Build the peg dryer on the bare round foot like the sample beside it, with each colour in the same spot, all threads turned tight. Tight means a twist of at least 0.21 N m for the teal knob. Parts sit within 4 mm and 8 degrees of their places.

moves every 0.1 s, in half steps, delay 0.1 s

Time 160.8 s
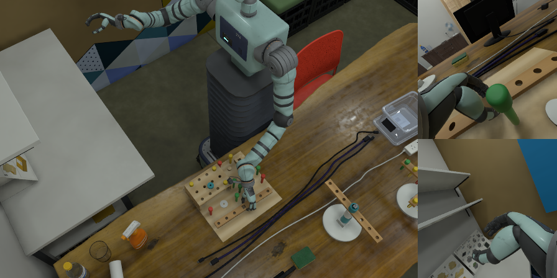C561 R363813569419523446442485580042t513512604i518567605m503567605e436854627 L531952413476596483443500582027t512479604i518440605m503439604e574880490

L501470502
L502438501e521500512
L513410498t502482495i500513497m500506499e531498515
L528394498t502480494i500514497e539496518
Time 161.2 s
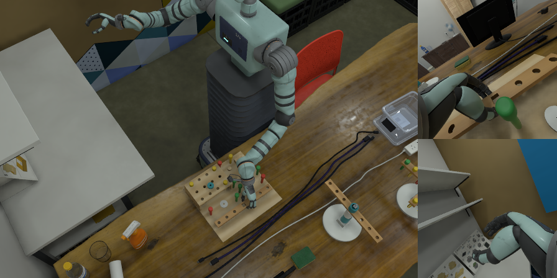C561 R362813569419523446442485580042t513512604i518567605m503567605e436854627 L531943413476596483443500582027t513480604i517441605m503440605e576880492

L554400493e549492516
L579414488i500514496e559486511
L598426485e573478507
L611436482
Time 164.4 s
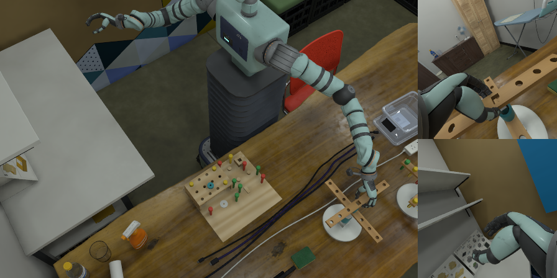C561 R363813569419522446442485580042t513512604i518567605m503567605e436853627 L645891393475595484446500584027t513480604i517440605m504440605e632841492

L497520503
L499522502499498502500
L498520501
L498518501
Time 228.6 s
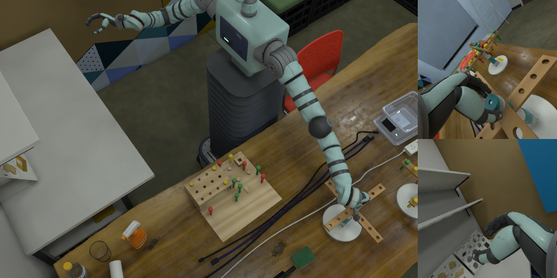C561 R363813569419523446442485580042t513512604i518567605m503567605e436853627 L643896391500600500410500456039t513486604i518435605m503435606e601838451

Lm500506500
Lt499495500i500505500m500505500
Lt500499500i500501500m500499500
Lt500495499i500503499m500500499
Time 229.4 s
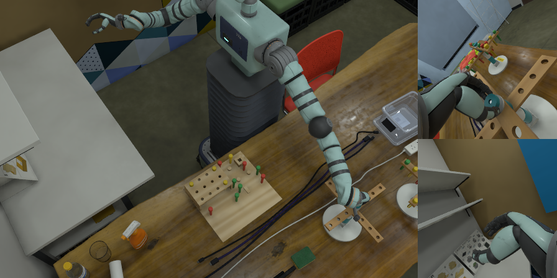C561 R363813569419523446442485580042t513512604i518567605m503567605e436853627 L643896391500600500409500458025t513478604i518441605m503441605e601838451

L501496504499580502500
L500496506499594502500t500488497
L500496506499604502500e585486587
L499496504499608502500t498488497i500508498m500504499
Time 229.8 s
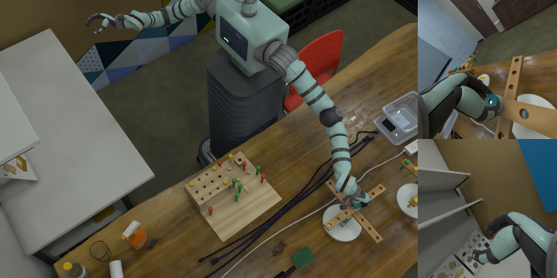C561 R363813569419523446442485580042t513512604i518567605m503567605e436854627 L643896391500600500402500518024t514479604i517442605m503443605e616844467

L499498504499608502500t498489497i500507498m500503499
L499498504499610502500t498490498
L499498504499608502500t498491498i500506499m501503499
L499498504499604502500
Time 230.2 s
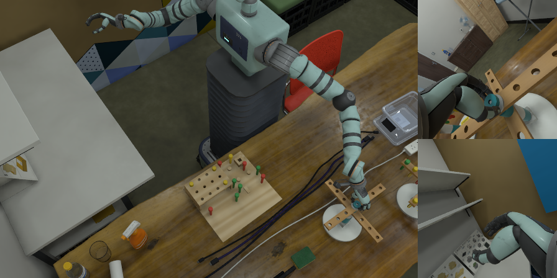C561 R363813569419522446442485580042t513512604i518567605m503567605e436853627 L642896391500600501446499584024t514478604i518442605m503442605e629837482

L503496503499598502500
L506496500498596499500
L503496497498598501500t498492498i500505499
L498496499498576501500
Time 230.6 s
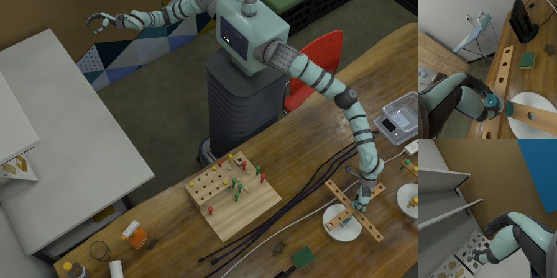C561 R363813569419522446442485580042t513512604i518567605m503567605e436853627 L643896392501600501517498599024t513479604i518442605m504442605e631835483

L496496501498536501500t498493498m500503499
L498496501
hold
Lt499492498
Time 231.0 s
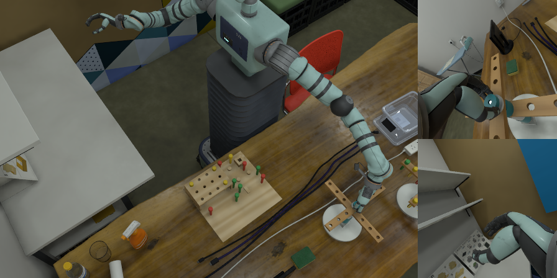C561 R363813569419523446442485580042t513512604i518567605m503567605e436853627 L643896391500600500541500591024t513479604i518442605m503442605e626837477

Lt500496499i500502499m500502499
L499496502500496500500t500501500i500499500m501500500
L499496502500492500500m500499500
L499496502500490500500t500502500i500498500m500498500
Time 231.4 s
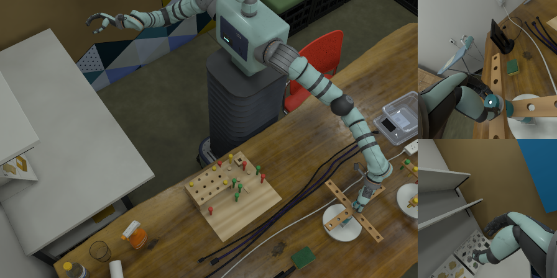C561 R363813569419523446442485580042t513512604i518567605m503567605e436853627 L643896391499600500539500592026t513480604i519441605m504441605e626838477

L501496502501466498500t500502500i500498500m500497500
L501496502501432498500t500503500i500496500m500496500
L497496503500412500500t500505500i500494500m500495500e531468536
L495496503498410501500i499495500m500497500e515488521
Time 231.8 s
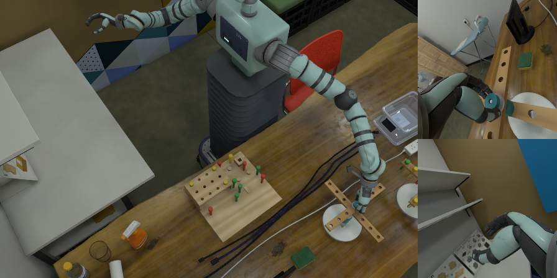C561 R363813569419523446442485580042t513512604i518567605m503567605e436853627 L643896392501600502504498600032t513482604i519438605m504438605e631835482

L496496501498408501500i499498500m500498500
L499496498500402500500
L501496496501396498500t500501500
L501496496499394498500
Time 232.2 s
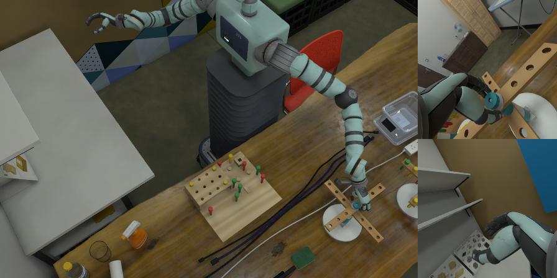C561 R363813569419522446442485580042t513512604i518567605m503567605e436853627 L643896391499600501430499571038t513486604i518435605m503435605e629836481

L501496498499394498500
L500496500501394498500
L500496500502396501500
L500496500502404501500
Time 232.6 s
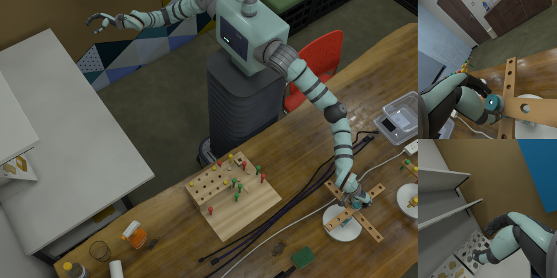C561 R363813569419523446442485580042t513512604i518567605m503567605e436853626 L643896391500600499401500510039t513486604i518435605m503435605e620842470

L500496500502412499500
L497496503502436499500
L496496507502470501500
hold
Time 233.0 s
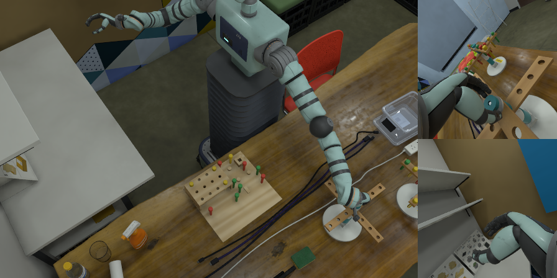C561 R363813569419523446442485580042t513512604i518567605m503567605e436853627 L643896390500600500410500457039t513486604i518435605m503435605e602838452

hold
hold
hold
Lt500497500i500504500m500503500
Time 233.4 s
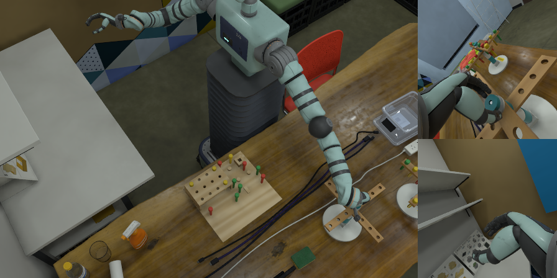C561 R363813569419523446442485580042t513512604i518567605m503567605e436854627 L643896391500600500410500456039t513486604i518435605m503435605e601837451

Lt500495500i500505500m500505500
Li500505500
Lt500496500i500505500m500505500
Lt500496500i500504500m500504500
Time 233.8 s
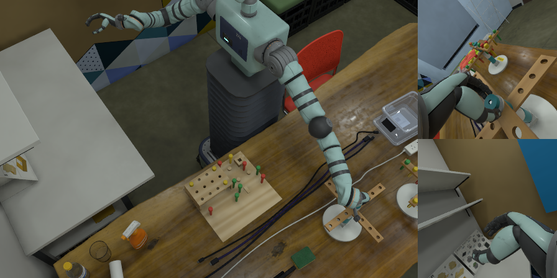C561 R363813569419523446442485580042t513512604i518567605m503567605e436854627 L643896391500600500410500456029t513482604i518440605m504440605e601837451

Lt500496500i500501500
L499498502t500498500i500502500m500500499
Lt500493498i500505498m500501499
Lt501489497i500508498m500502499
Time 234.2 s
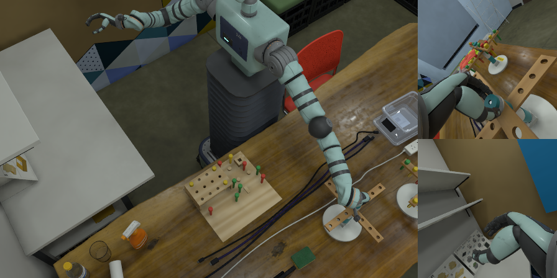C561 R363813569419523446442485580042t513512604i518567605m503567605e436854627 L643896391500600500410500456027t513481605i518441606m504441605e600837451

Lm500503499
L499496502500508500500t501489498i499509498m500505499
L499496502500538500500
L501496504500568500500
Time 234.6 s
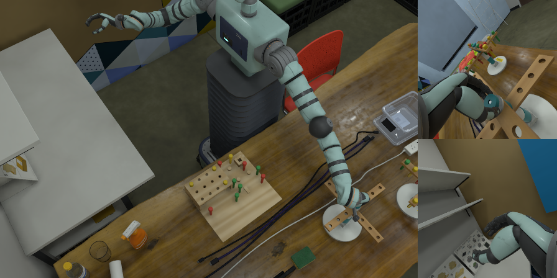C561 R363813569419523446442485580042t513512604i518567605m503567605e436854627 L643896390500600500405500467024t513479604i518442605m503442605e605840455

L500496506499586502500t500488497i500509498
L500496506499600502500
L500496506499606502500
L498496506499608502500
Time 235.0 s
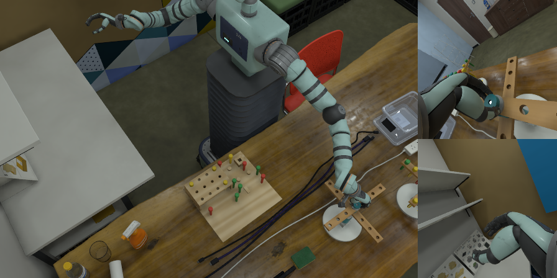C561 R363813569419522446442485580042t513512604i518567605m503567605e436854627 L643896391500600501404500528024t514479604i518443605m503443605e618843469

L498496506499610502500
L499496504499610502500
L501496504498606501500t499490497i499508498
L501496502498598501500
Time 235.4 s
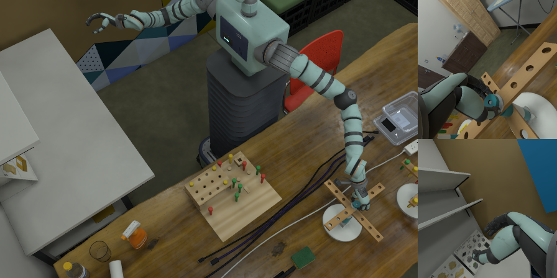C561 R363813569419522446442485580042t513512604i518567605m503567605e436854627 L642896391500600502455498589024t514479604i518443605m503443605e631836483

L504494501500596500500
L504494499500598500500
L501494498498592501500t499488497
L496494499495556503500
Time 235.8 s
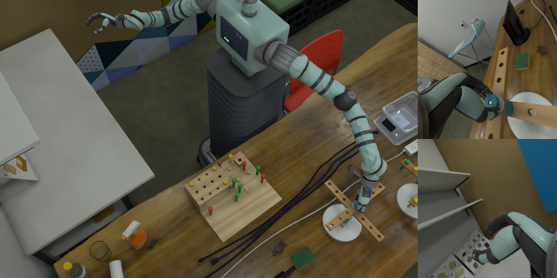C561 R363813569419522446442485580042t513512604i518567605m503567605e436854627 L643896392500600502525498597024t514479604i517443605m503443605e630836482

L498494501498520501500
L499494504
hold
hold
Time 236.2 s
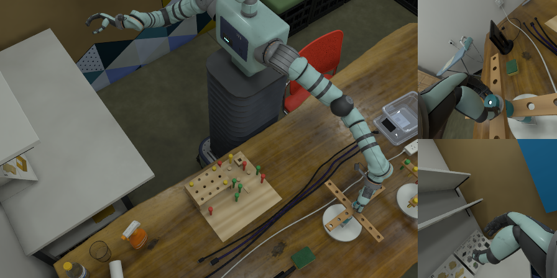C561 R363813569419523446442485580042t513512604i518567605m503567605e436853627 L643896391499600500541500591024t513479604i517443605m503443605e626837476

hold
L500492500
Lt498488497
hold
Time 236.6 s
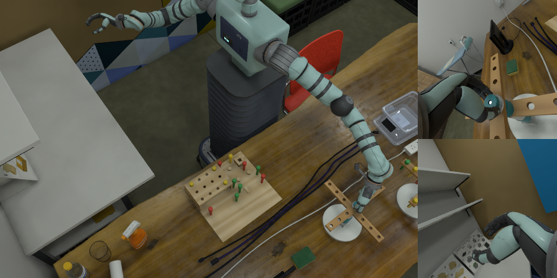C561 R363813569419523446442485580042t513512604i518567605m503567605e436854627 L643896391500600500541500591024t513479604i517443605m503443605e626837476

hold
Lt499489497
L499492504500498500500t499495499i500504499m500502499
L499492504500494500500t501500500i500499500m500500499
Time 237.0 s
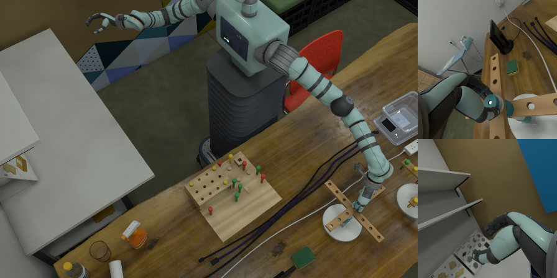C561 R363813569419523446442485580042t513512604i518567605m503567605e436853627 L643896391500600500541500591024t513479604i517443605m503442605e626837476

L497492503500490500500t500501500m500499500
L499494502501484498500t500501500i500498500m500498500
L501496502501454498500t500502500i500498500m500498500
L501496502501422498500t500503500i500496500m500497500
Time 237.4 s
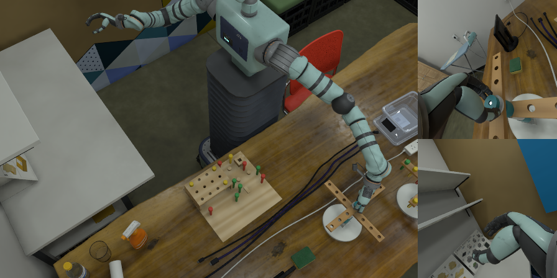C561 R363813569419523446442485580042t513512604i518567605m503567605e436853627 L643896391501600501522499598028t513481604i518441605m503440605e629836481

L497498503500410500500t500505500i500494500m500495500e525472528
L493498502498408501500e507498510
L496498499498406501500
L499496498498400499500
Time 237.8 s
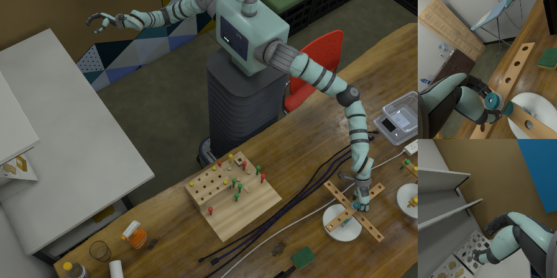C561 R363813570419522446442485580042t513512604i518567605m503567605e436854627 L643896392500600501463499593037t512485604i518435605m503436605e633833484

L501496498499394498500
L501496498501394498500
L501496498500394500500
L500496500500394500500
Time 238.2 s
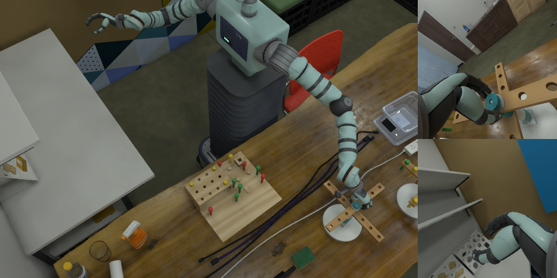C561 R363813569419523446442485580042t513512604i518567605m503567605e436854626 L643896391499600500409499540039t512486604i518435605m503435605e626839477

L500496500502400499500
L500498500502410499500
L499498502502420499500
L498496506502448501500
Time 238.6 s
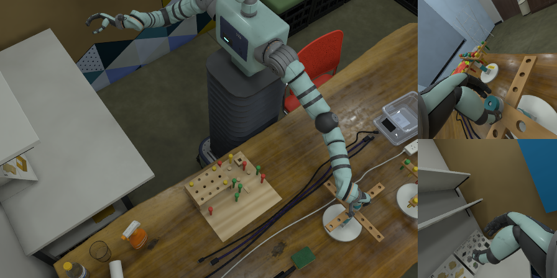C561 R363813569419523446442485580042t513512604i518567605m503567605e436854626 L644896390500600499404500470039t512486604i518435605m503435605e609841459

hold
L498496506
L500496506502500501500
hold
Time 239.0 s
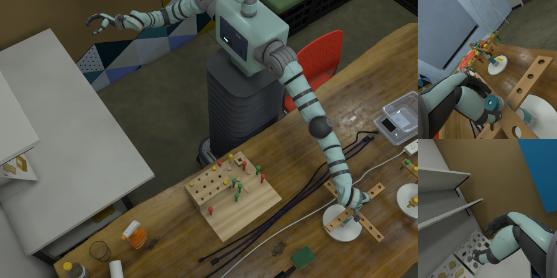C561 R363813569419523446442485580042t513512604i518567605m503567605e436854626 L643896390500600500410500456039t512486604i518435605m503435605e601837451

hold
hold
hold
L499498502
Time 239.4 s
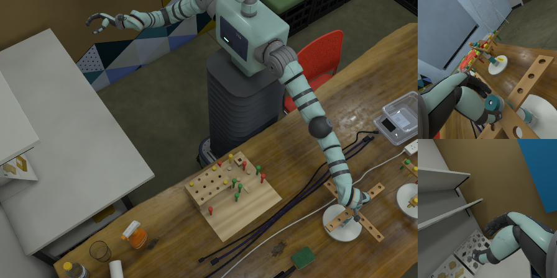C561 R363813569419523446442485580042t513512604i518567605m503567605e436854627 L643896390500600500410500456039t512486604i518435605m503435605e601837450

L499500504
hold
hold
hold
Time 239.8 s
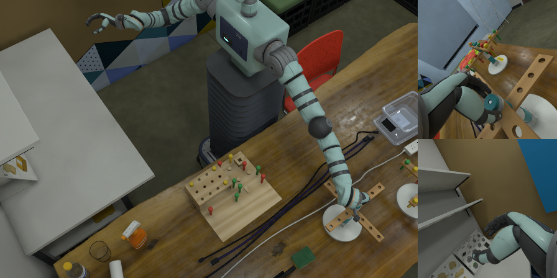C561 R363813569419523446442485580042t513512604i518567605m503567605e436854626 L643896391500600500410500456039t512486604i518435605m503435605e600837450

Lt500495500i500505500m500505500
L499494502
Lt500495500i500505500
Lt500496500i500505500m500505500
Lt500496500i500504500
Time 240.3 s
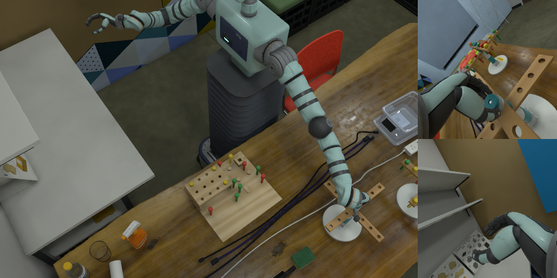C561 R363813569419523446442485580042t513512604i518567605m503567605e436854626 L643896390500600500410500456028t513481604i518440605m503440605e600837450

Lt500499500i500502500m501500500
Lt501494499i500503499m501500500
Lt501491498i500505498m500501499
L499496502500514500500m500502499
L499496502500546500500t501491498i500507499m500504499
L501496504498572499500t500492498
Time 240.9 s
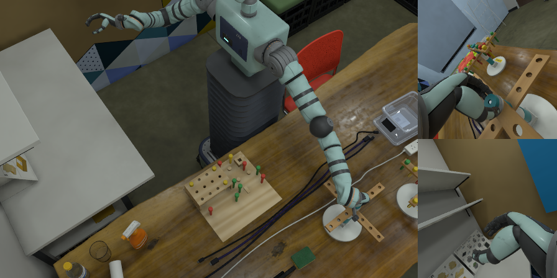C561 R363813569419523446442485580042t513512604i518567605m503567605e436854626 L643896390500600501407500464025t513479604i518442605m503441605e602838452

L500494506498588501500t500491498m500504499e589508588
L500496506499600502500t500489497i499507498m500504499
L498496506499606502500t500488497i499507498
L498496506499608502500t499488497
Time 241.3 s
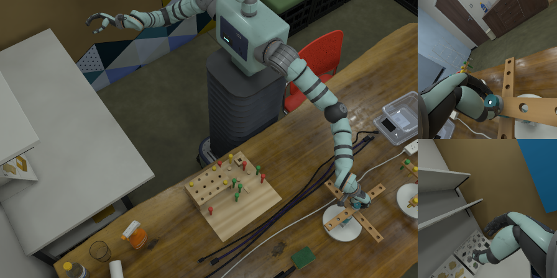C561 R363813569419522446442485580042t513512604i518567605m503567605e436853627 L643896391500600500409500541023t514478604i518443605m503442605e624839474

L499496504499608502500
L499496504499610502500m501504499
L501496504499606502500
L503496503499598502500
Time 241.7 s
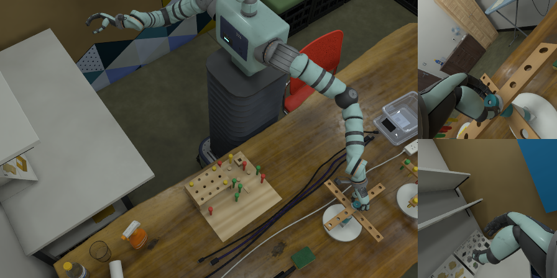C561 R363813569419522446442485580042t513512604i518567605m503567605e436853627 L642896391500600502458498591023t514478604i518443605m503442605e631834483

L504496501498594499500
L504496499498598499500
L501496498498586501500
L496496499498548501500
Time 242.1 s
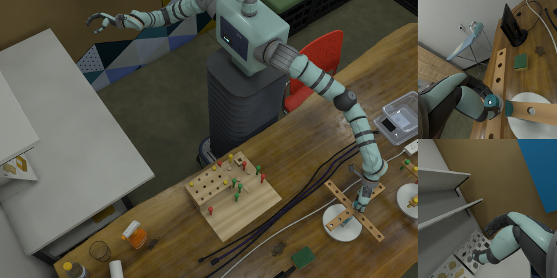C561 R363813569419522446442485580042t513512604i518567605m503567605e436853627 L643896392500600501528499596023t514478604i518443605m504442605e630835481

L498494501500516500500
L499494504t498489497
hold
hold
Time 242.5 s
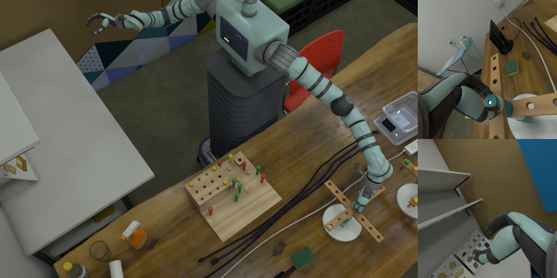C561 R363813569419523446442485580042t513512604i518567605m503567605e436853627 L643896391500600500541500591023t513478604i518443605m504442605e626837476

hold
L499494502
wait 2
L499494502498498499500t499493498i500504499m500503499
L499494502498494499500t500499500i500501500m500501500
L499494502500490500500t500501500i500499500m500499500
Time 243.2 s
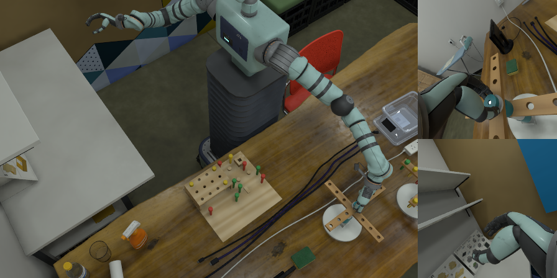C561 R363813569419523446442485580042t513512604i518567605m503567605e436853627 L643896391500600500541500591024t513478604i518443605m504442605e627837477

L499494502500484500500t500501500i500498500m500498500
L501494502500454500500t500502500i500498500m500498500
L499494502502422499500t500502500i500497500m500497500
L495498503500410500500t500505500i500495500m500495500e527464529
